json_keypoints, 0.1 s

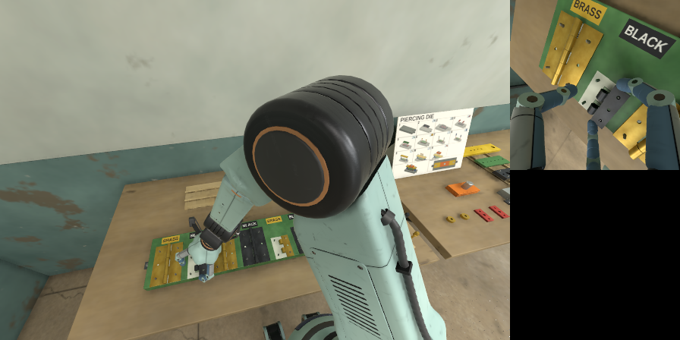R 283 343 904, 0 47 -88, 0 -88 -47, 72, tips 0 -38 145, 43 19 146, -43 20 146. Base. Head -12 46. Camera 51 194 1538, 68 -14 -72, -20 -98 0
{"arm": {"points": [283.7, 286.3, 1009.7, 283.6, 383.4, 925.4, 283.3, 301.9, 882.1], "thumb": [0.0, -38.1, 145.4], "index": [43.1, 18.8, 146.2], "middle": [-43.1, 19.8, 146.3]}, "base": [0.0, 0.0, 0.000], "head": [-0.201, 0.800]}

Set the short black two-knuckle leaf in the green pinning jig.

{"arm": {"points": [284.1, 287.2, 1008.7, 283.9, 394.6, 930.0, 283.5, 292.6, 875.6], "thumb": [0.0, -59.1, 146.4], "index": [52.1, 27.8, 146.2], "middle": [-51.1, 28.8, 146.3]}, "base": [-0.2, 0.1, 0.000], "head": [-0.200, 0.799]}
